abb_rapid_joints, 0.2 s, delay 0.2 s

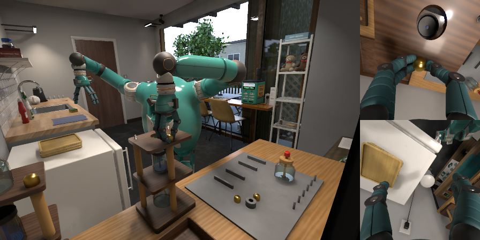R joints 74 126 -43 123 126 -99 -65, 249 -421 1157, 0 -1 -100, 0 100 -1, 126, tips 0 -75 146, 12 74 147, -12 74 147. L joints 107 60 -78 83 -74 96 -151, 516 203 1096, 0 0 -100, -95 31 0, 18, tips 0 19 145, 12 -15 146, -12 -16 146. Torso joints 479. Base. Camera 1029 420 1315, -91 -31 -28, -31 95 -5
T_ROB_R: MoveAbsJ [74.5,126.4,-43.0,122.5,125.6,-98.7,-64.6], vmax, fine, tool0;
T_ROB_R: g_MoveTo 126.1;
T_ROB_R: Set_thumb [0.0,-74.9,145.6];
T_ROB_R: Set_index [11.5,73.6,146.7];
T_ROB_R: Set_middle [-11.5,73.6,146.7];
T_ROB_L: MoveAbsJ [106.8,60.1,-77.7,83.3,-73.7,95.9,-151.2], vmax, fine, tool0;
T_ROB_L: g_MoveTo 17.6;
T_ROB_L: Set_thumb [0.0,19.0,144.9];
T_ROB_L: Set_index [11.5,-15.5,146.4];
T_ROB_L: Set_middle [-11.5,-16.1,146.1];
Set_torso [478.8];
Set_base [0.0,0.0,0.0];

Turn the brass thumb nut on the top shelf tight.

T_ROB_R: MoveAbsJ [74.5,126.4,-42.9,122.6,125.6,-98.7,-64.4], vmax, fine, tool0;
T_ROB_L: MoveAbsJ [106.4,60.2,-76.9,83.2,-74.0,96.3,-157.4], vmax, fine, tool0;
T_ROB_L: g_MoveTo 2.5;
T_ROB_L: Set_thumb [0.0,-3.2,134.2];
T_ROB_L: Set_index [11.5,2.2,139.4];
T_ROB_L: Set_middle [-11.5,0.3,139.3];
Set_base [0.2,0.0,0.0];
